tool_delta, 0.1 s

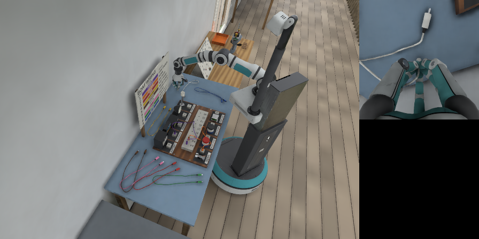R 40 1350 1567, 1 100 -7, -99 2 13, 1, tips 0 -8 145, 8 -2 144, 5 7 145, -5 8 145, -9 -4 145. Base. Camera 2196, 3 76 65, 100 -4 0

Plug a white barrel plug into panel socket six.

R500499499500500500517t500520486i473508477m483476477r516475476l528510476 B500500500
